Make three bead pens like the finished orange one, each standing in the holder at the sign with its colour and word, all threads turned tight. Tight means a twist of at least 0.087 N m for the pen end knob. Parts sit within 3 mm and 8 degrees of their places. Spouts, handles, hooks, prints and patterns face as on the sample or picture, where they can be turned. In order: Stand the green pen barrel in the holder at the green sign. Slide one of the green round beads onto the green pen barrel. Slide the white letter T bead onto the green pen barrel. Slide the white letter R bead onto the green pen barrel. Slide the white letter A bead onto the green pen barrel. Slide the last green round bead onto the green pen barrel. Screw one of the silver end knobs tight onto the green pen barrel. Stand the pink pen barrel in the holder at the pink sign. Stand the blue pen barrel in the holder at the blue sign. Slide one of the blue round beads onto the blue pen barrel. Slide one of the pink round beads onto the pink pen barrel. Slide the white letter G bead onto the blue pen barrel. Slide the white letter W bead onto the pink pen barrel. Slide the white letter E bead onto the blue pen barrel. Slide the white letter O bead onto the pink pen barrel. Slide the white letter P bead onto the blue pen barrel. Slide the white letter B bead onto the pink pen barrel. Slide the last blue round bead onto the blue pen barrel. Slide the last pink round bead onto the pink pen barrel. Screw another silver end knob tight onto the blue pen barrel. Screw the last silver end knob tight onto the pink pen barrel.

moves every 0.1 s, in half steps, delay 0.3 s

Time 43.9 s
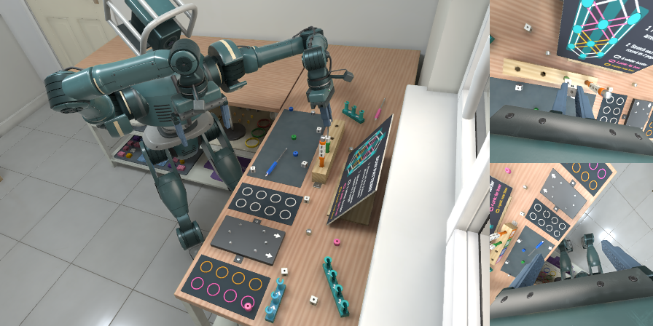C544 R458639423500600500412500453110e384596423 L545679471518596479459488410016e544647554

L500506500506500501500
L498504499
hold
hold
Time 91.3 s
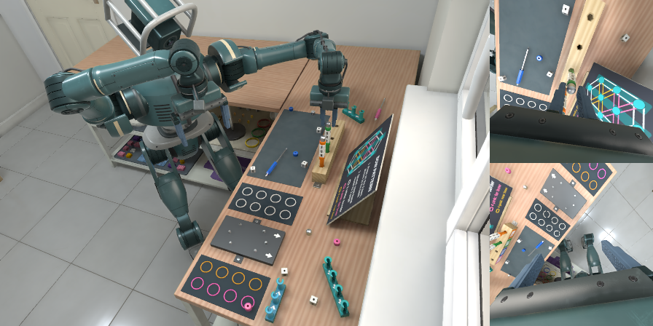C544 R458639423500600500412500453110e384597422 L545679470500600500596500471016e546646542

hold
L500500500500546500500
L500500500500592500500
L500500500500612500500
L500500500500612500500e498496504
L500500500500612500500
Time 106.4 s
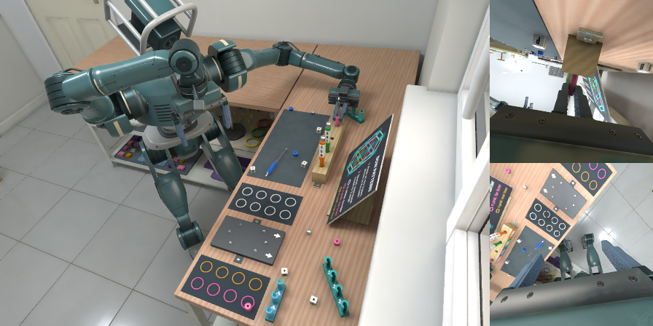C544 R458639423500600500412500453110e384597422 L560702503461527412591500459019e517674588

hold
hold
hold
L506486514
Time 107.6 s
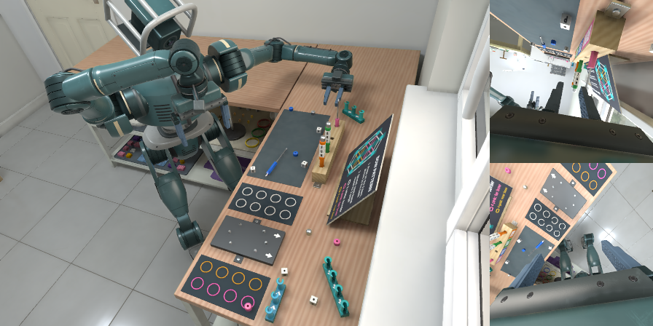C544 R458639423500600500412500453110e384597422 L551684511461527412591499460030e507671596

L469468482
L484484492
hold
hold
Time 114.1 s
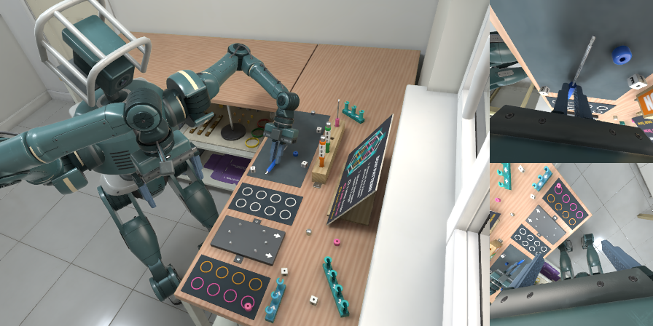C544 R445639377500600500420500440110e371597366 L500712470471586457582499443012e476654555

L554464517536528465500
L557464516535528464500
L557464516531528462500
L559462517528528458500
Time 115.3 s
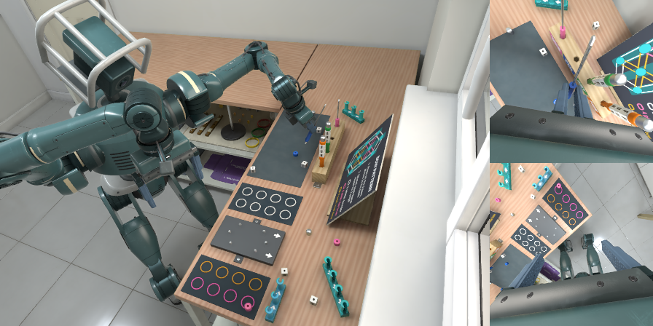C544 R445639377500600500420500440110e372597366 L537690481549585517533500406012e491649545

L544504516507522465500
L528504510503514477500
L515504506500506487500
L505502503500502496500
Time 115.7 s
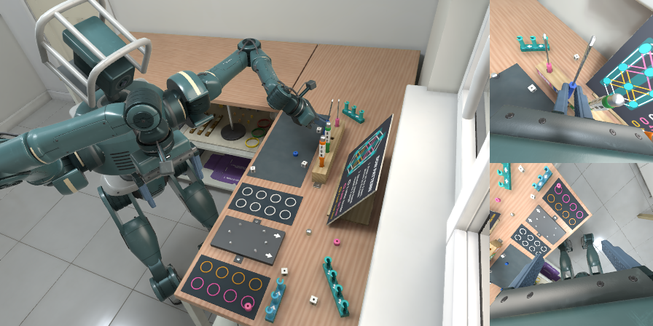C544 R445639377500600500420500440110e372597365 L549690485577563511514500401012e483647551

hold
hold
hold
L500512500
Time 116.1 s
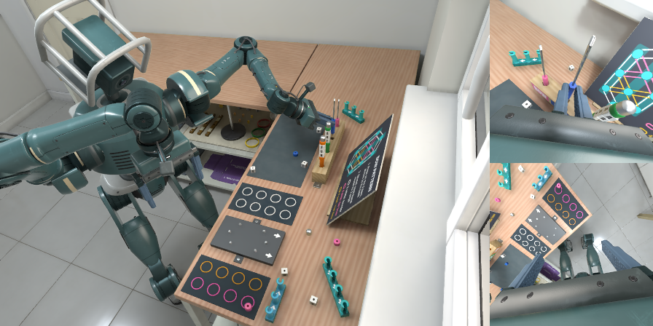C544 R445639376500600500420500440110e372597365 L552691486582556508510500400012e482647552

L500524500
L500528500
L500524500
L500526500
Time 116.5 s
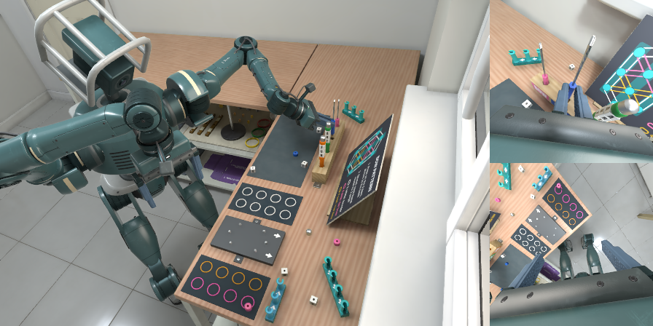C544 R445639376500600500420500440110e372597365 L552692486582556508510500400012e482647552

L500530500
L500530500
L500530500500498500518
L500520500
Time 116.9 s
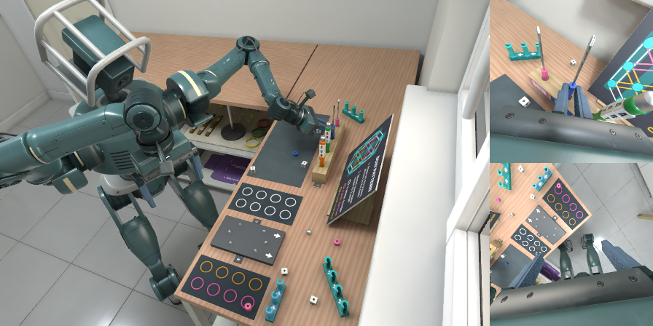C544 R445639376500600500420500440110e372597365 L552698486582556508510499400012e484646551

L500506500500500500500
hold
hold
hold
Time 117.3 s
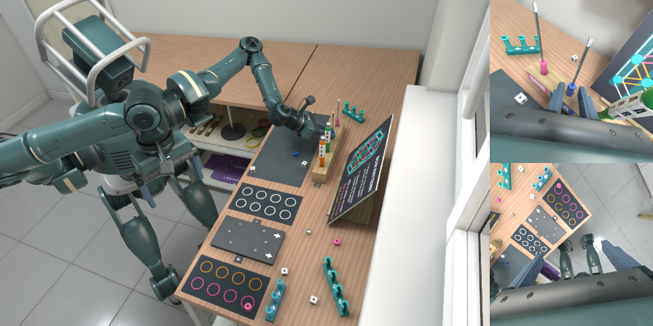C544 R445639376500600500420500440110e372597365 L552703486582556508511499401030e486646549

L490488497498498508500
L479478496498496517500
L461482493495492531500
L444494491494488546500
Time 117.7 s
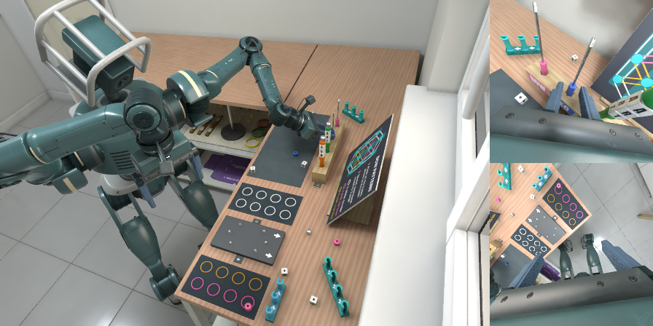C544 R445639376500600500420500440110e372597365 L551702486581558508511499401030e485646549

L434504488491486556500
L434510488489484555500
L432518487487484556500
L432524487485486555500e507512495
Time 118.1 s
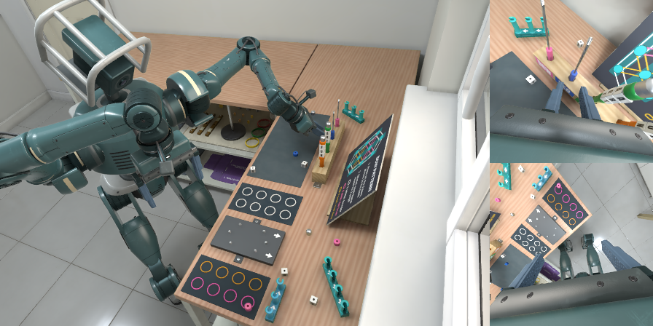C544 R445639376500600500420500440110e372597365 L542700485563577510517499401030e485647550

L434530488484486553500e504512497
L440532489486486549500e503506499
L453526491489488539500e502502501
L467518494491492527500
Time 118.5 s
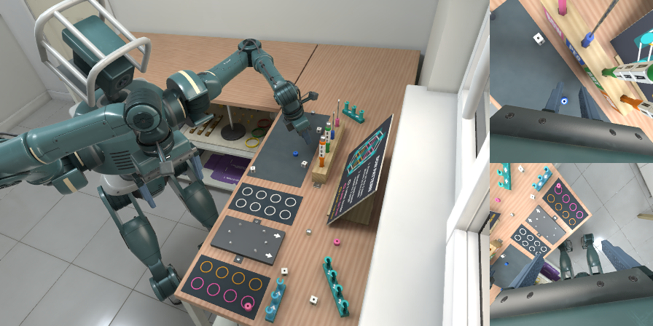C544 R445639376500600500420500440110e372597365 L526705482522598505530499404030e486649549

L481510497494496515500
hold
hold
hold
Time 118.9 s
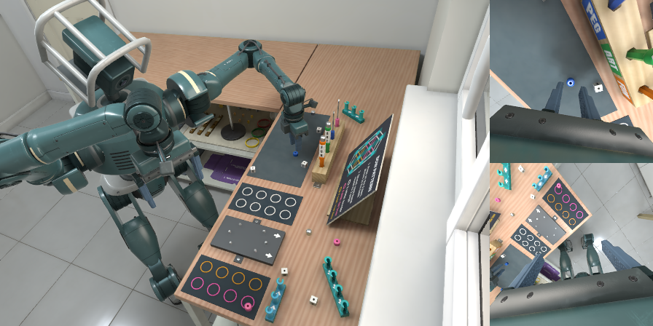C544 R445639376500600500420500440110e372597365 L518709480500600499536499407030e486649549

L502522501
L502542501
L502546501
L500538500499500497500
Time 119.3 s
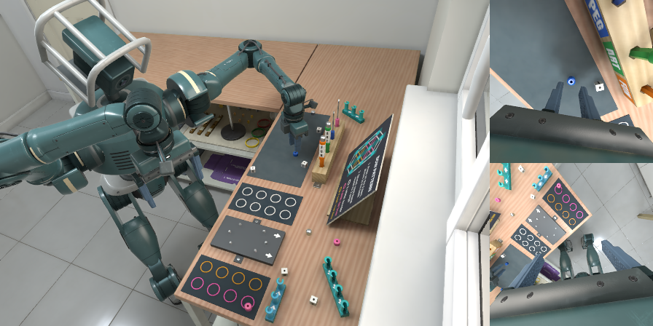C544 R445639377500600500420500440110e372597365 L518711480500600499536499407030e487649549

L500520500
L500506500
hold
L500500500500500500470
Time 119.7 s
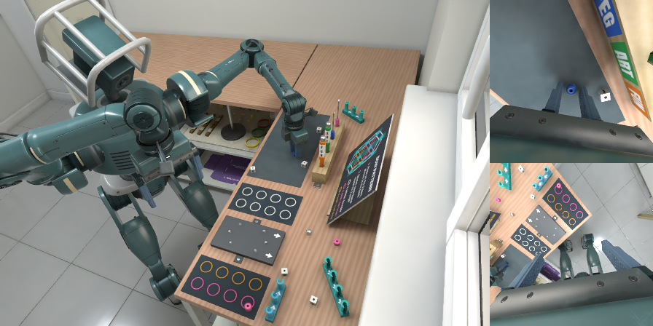C544 R445639377500600500420500440110e372597365 L518719480500600499536499407030e488648548

hold
hold
hold
hold
hold
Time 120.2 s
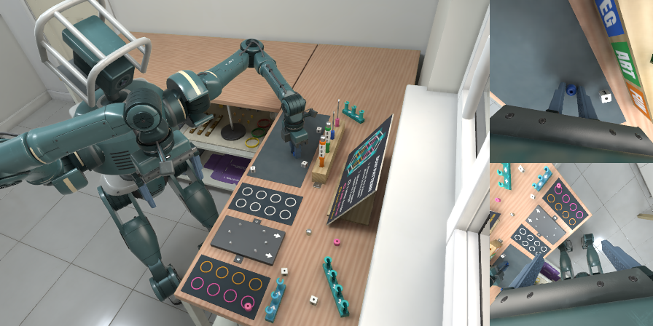C544 R445639376500600500420500440110e372597365 L518719480500600499536499407017e488648548

L503480499
L506458501
L520436506e494508503
L536422510499500497500e499510502
L548416512e507506495
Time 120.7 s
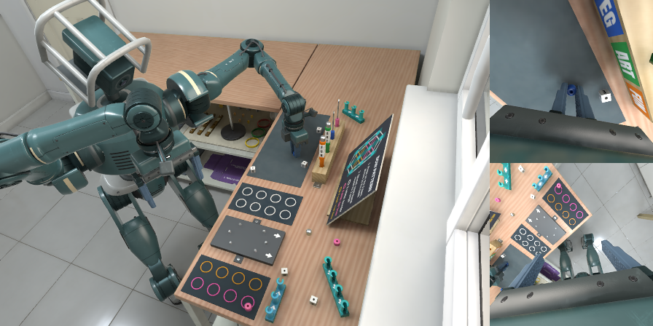C544 R445639376500600500420500440110e372597365 L519717480500600499536499407016e487648548

L553414512499500497500e514502491
L555414511498500495500e519500485
L558416510497500492500e523498482
L561418509497500492500e525502479
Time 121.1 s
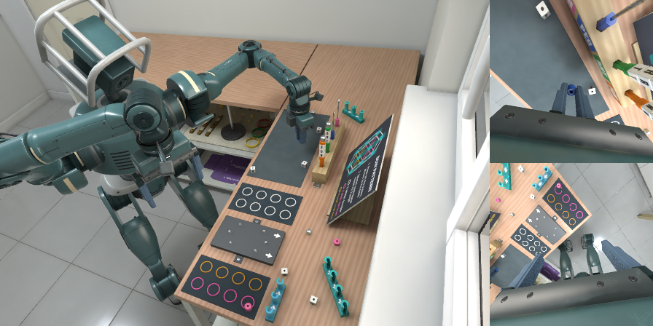C544 R445639376500600500420500440110e372597365 L527699483502600498536497407016e488650548

L563424508497500492500
L571442510496500491500
L575466512497500489500
L563486513497500489500
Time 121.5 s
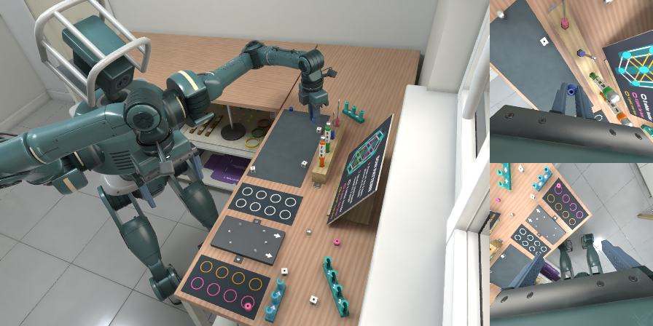C544 R445639377500600500420500440110e372597365 L540681485507600496535493407016e493650543

L543502509
L522506505500498496500
hold
hold
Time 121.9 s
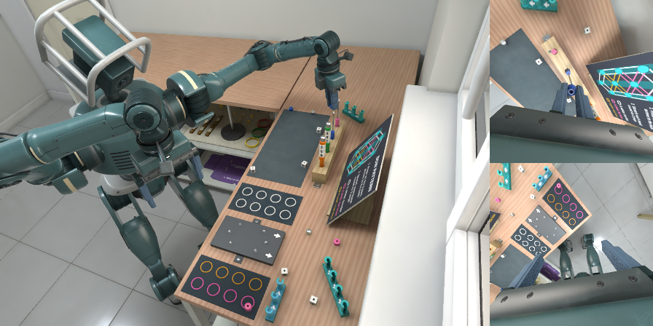C544 R445639376500600500420500440110e372597365 L553674487513599493535489407016e496649540

hold
L498502499
L493502496
L490504497
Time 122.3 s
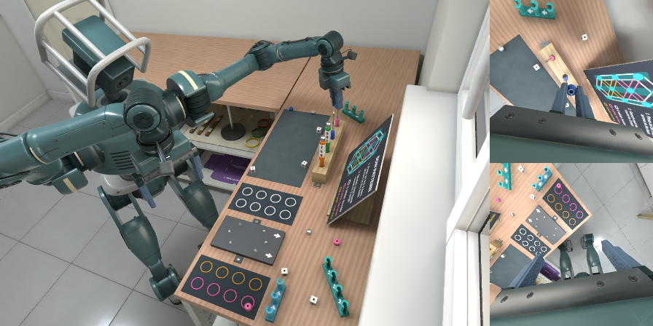C544 R445639376500600500420500440110e372597365 L555675488515599493535488407016e497649540

L490504497
L488504496
L488504496
L492506498
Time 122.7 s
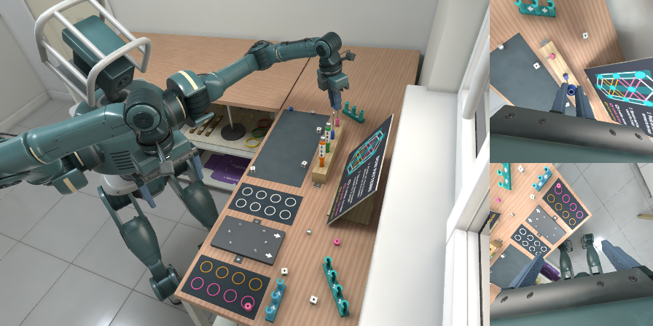C544 R445639376500600500420500440110e372597365 L554676487515599493536488407016e496649540

L498508499
L500508500
L500508500
L500506500
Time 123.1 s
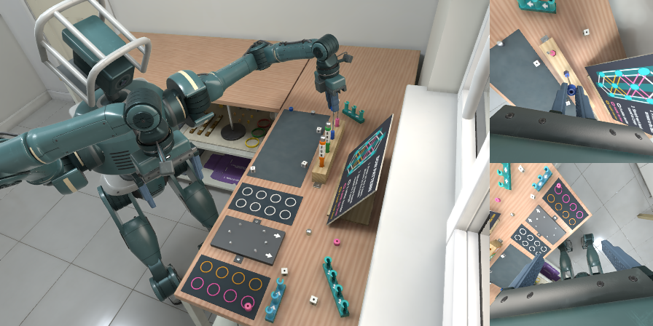C544 R445639377500600500420500440110e372597365 L552677486515599493535488407016e495649541

L500506500
L499506502
L496506503
L495506502
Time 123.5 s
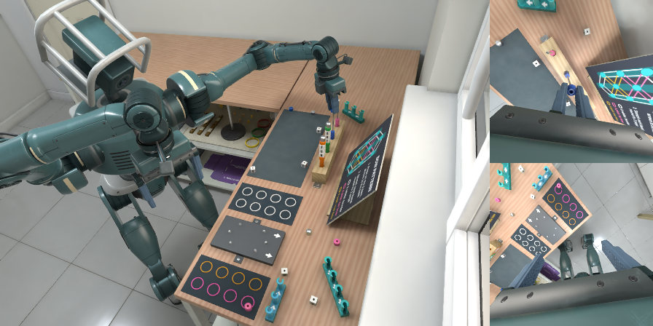C544 R445639376500600500420500440110e372597365 L552678486515599493535488407016e495649541

L496506503
L499508502501502503500
L499508502502502505500
L498506499502500505500
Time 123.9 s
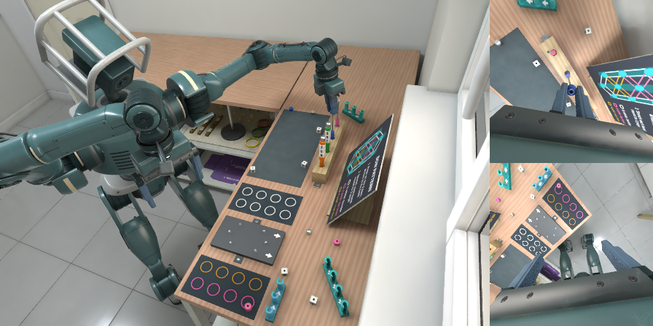C544 R445639376500600500420500440110e372597365 L551680487515599493535488407016e494649542

hold
hold
L500512500505500512500
L503524499509502521500
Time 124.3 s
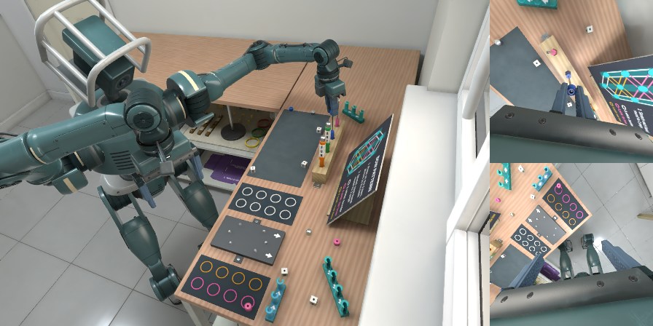C544 R445639376500600500420500440110e372597365 L552681487513599494535490407016e495649542

L504540497509502518500
L504550497504500509500
L503558499
L501556498
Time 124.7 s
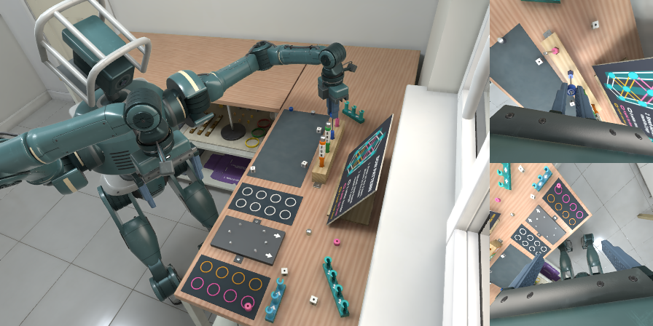C544 R445639376500600500420500440110e372597365 L552686487502600498535498406016e498648538

L500546500
L500532500500500500514
L500518500
hold
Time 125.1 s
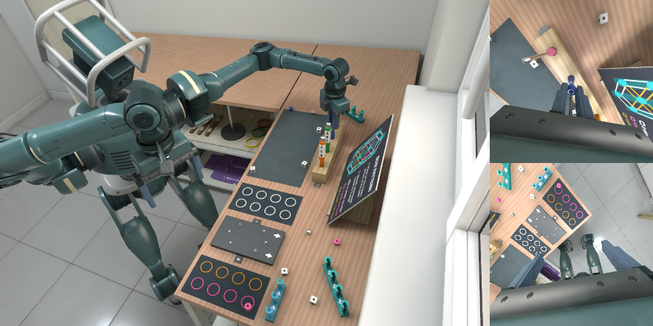C544 R445639376500600500420500440110e372597365 L552697486501600499535499406016e498648538

hold
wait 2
L498474499500498500500
L496446500501496498500
L489418499502492496500
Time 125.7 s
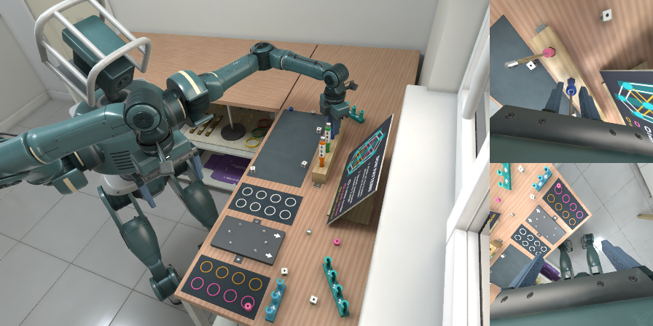C544 R445639376500600500420500440110e372597365 L552700486500600499535499406030e498648538

L485402494504486493500
L479400475505482491500
L474412455506478489500
L471442426506476489500
